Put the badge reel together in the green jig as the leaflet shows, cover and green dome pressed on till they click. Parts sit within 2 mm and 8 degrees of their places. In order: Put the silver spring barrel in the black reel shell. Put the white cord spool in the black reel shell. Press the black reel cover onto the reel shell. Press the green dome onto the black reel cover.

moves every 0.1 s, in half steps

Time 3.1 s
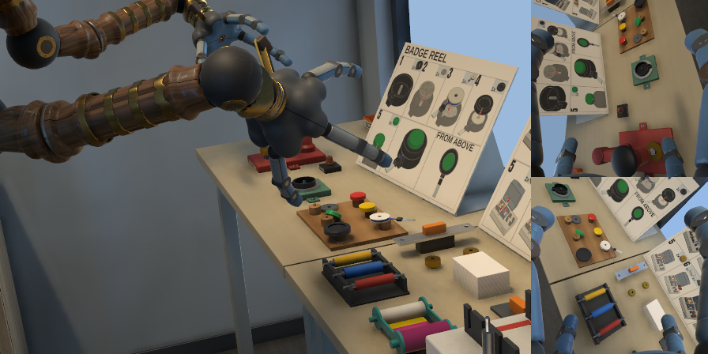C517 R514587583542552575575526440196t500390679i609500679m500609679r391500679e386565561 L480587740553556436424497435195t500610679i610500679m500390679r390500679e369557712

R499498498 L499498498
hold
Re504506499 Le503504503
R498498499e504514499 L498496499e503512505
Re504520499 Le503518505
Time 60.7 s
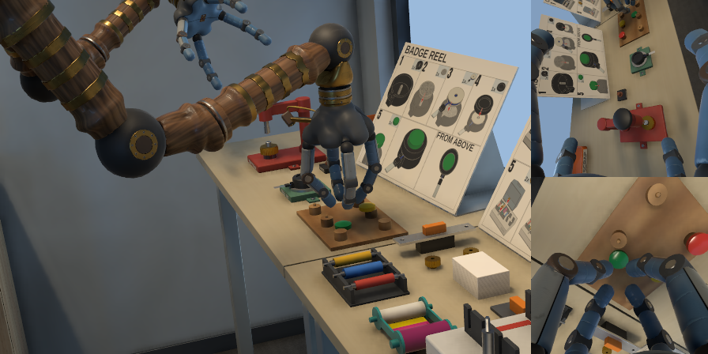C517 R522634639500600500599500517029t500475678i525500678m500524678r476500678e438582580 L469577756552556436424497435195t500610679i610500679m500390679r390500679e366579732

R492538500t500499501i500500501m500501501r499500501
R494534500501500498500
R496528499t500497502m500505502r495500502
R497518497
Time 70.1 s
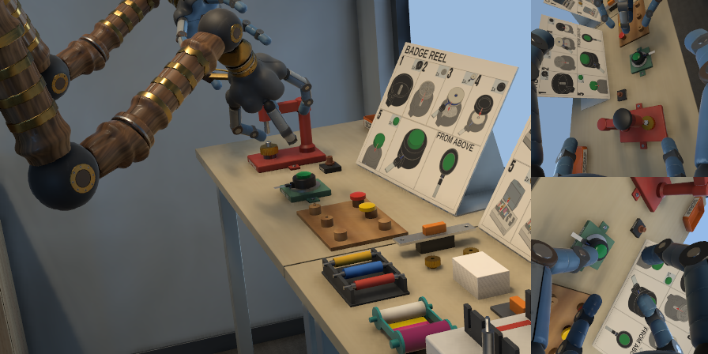C517 R496606690532576556589456509080t500450679i550500679m500549679r450500679e411592578 L469577756552556436424497435195t500610679i610500679m500390679r390500679e366579732

R494492492512500493500
hold
R499498498
hold
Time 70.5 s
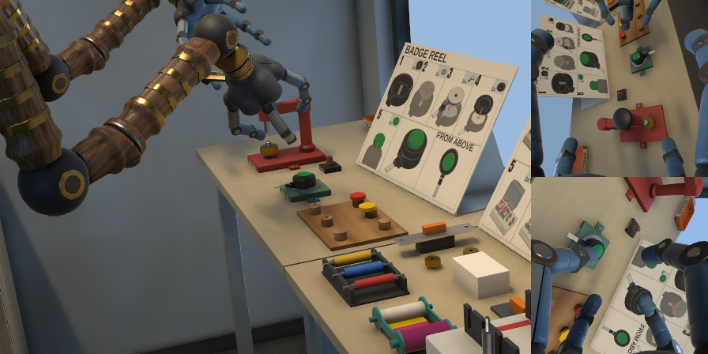C517 R495606689534573559588454507080t500450679i550500679m500549679r450500679e407593575 L469577757552556436424497435195t500610679i610500679m500390679r390500679e366579732

hold
hold
hold
hold
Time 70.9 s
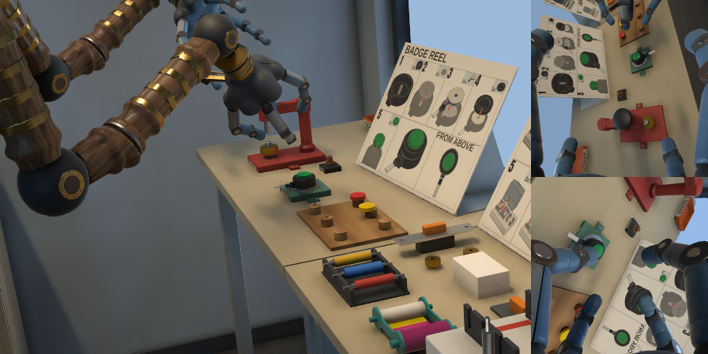C517 R495606689534573559588454507080t500450679i550500679m500549679r450500679e407593575 L469577756552556436424497435195t500610679i610500679m500390679r390500679e366579732

hold
hold
hold
hold
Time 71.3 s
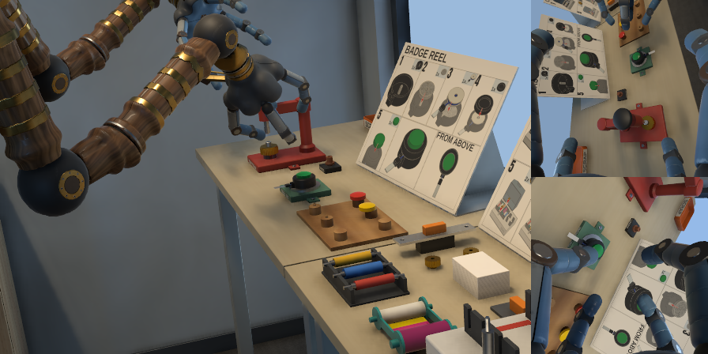C517 R495606689534573559588454507080t500450679i550500679m500549679r450500679e407593575 L469577757552556436424497435195t500610679i610500679m500390679r390500679e366579732

done
